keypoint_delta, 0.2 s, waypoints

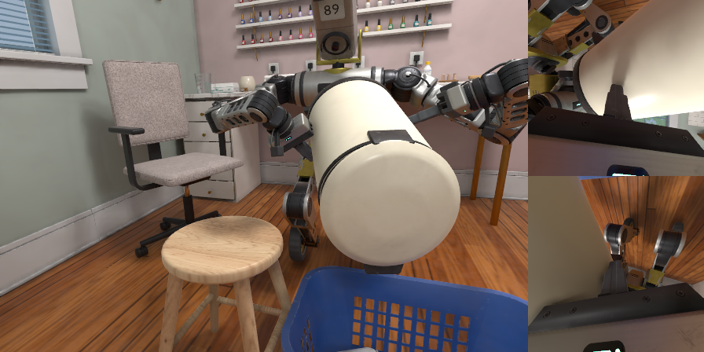R 122 174 813, 61 68 40, -79 51 33, 0. L 366 82 754, -72 42 56, -67 -19 -72, 0. Camera 790, -1 27 96, 100 4 0

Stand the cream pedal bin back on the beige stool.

R513487495504505482504507478 L486492511496510486496514486
